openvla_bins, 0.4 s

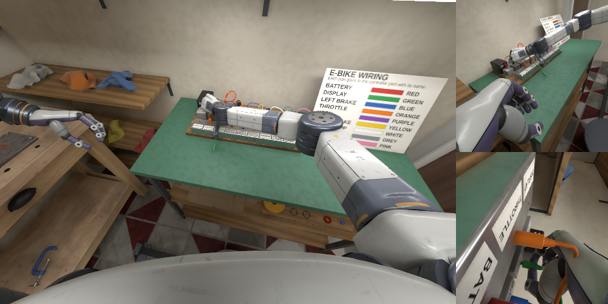R -68 -234 773, 25 -35 90, -93 -34 13, 1, tips 15 35 106, 19 56 108, 6 45 62, -10 44 55, -22 42 50. L -426 -33 480, 46 75 47, -73 62 -29, 24, tips 15 -28 124, 21 -66 125, 4 -66 125, -12 -67 122, -27 -69 109. Base. Camera 539, 0 -62 -79

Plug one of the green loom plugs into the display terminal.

128 129 130 128 128 128 0 128 128 128 128 128 128 128 128 128 128 128 128 128 128 128 128 128 128 128 128 128 62 128 128 128 128 128 128 128 128 128 128 128 128 128 128 128 128 128 128
